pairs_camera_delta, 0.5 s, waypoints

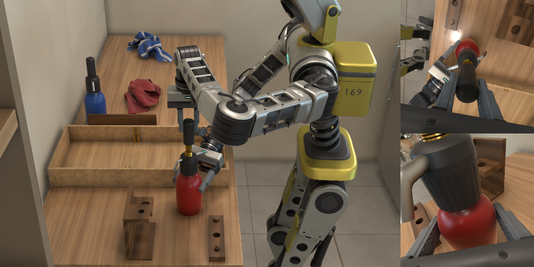R -33 148 1620, -47 73 -50, -86 -26 43, 79. L -32 -17 1519, 0 85 53, -100 1 -2, 30. Base. Camera 1070, 0 -85 -52

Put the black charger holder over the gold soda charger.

R: position x=+0 y=-1 z=+0 rotation rx=+0.0 ry=+0.1 rz=+0.1 grip=-9 | L: position x=+0 y=+29 z=+18 rotation rx=+0.0 ry=+0.0 rz=+0.1 grip=-9 | base forward=+0 left=+0 turn_left=+0.0
